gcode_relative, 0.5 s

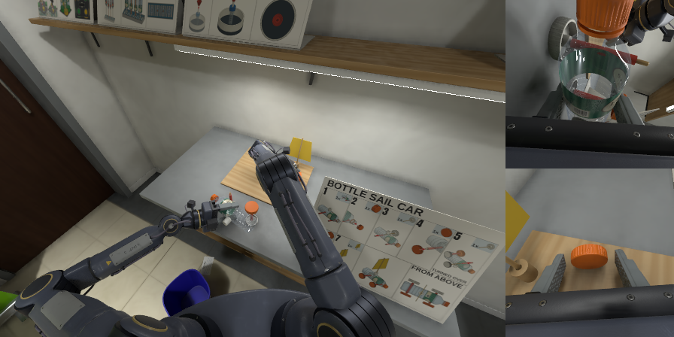R 594 -282 38, -23 -78 -58, -96 28 1, 66. L 439 13 53, 26 -93 -25, 20 -20 96, 57. Base. Camera 54 -9 679, 69 -9 -72, -12 -99 0

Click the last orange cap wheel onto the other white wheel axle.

T1 G91 G1 X0.0 Y0.1 Z0.3 A-0.2 B-0.3 C0.0 S37.1
T2 G91 G1 X0.0 Y0.0 Z0.0 A0.0 B0.0 C0.0 S47.6
